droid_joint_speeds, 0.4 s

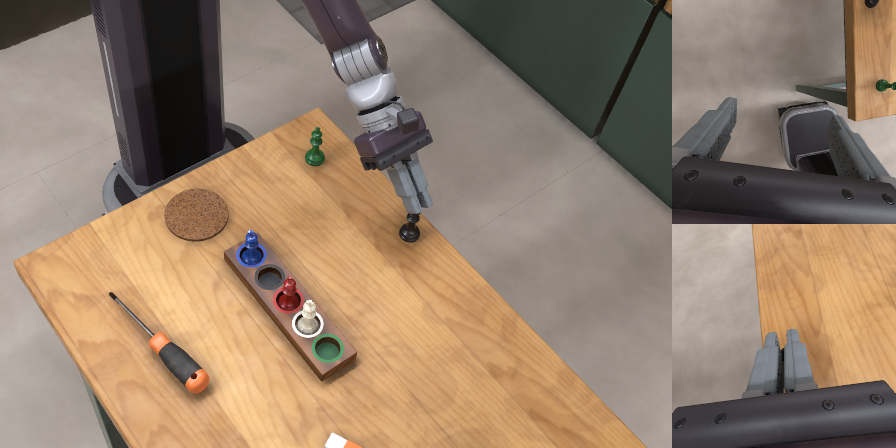R joints -28 43 70 34 67 -21 135, 592 11 84, 71 0 -70, 0 -100 -1, 9. L joints 25 19 21 119 52 20 90, 400 278 224, 25 -18 -95, -30 -95 11, 94. Torso joints 801. Camera 1082 -602 1084, -43 40 -81, 60 79 7

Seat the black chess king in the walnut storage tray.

[0.10, -0.47, 0.17, 0.33, 0.13, -0.10, 0.00, 1.00, 0.00, 0.00, 0.00, 0.00, 0.00, 0.00, 0.00, 0.00, 0.000]
